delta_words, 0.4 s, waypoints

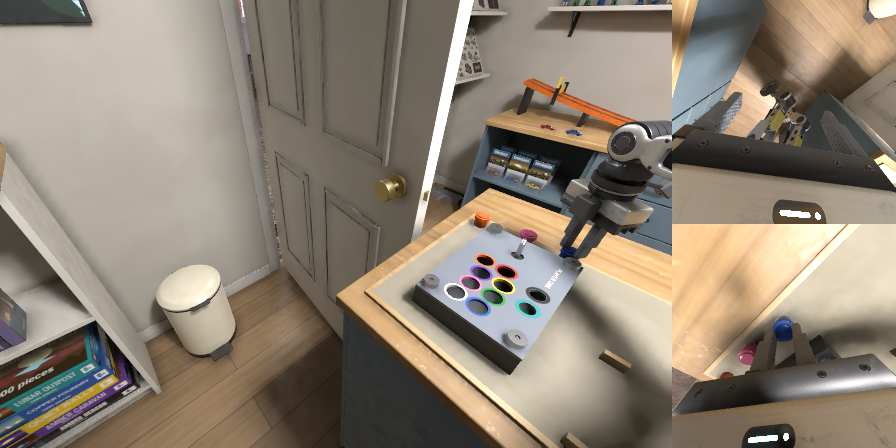R 467 362 420, 0 100 0, 16 0 -99, 23. L -409 222 -10, 0 100 0, 42 0 91, 110. Base. Camera 417, 0 59 81, 100 0 0

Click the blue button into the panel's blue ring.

R left 32 up 67 near 18 tipaway 0 close 6 L right 0 B500500500
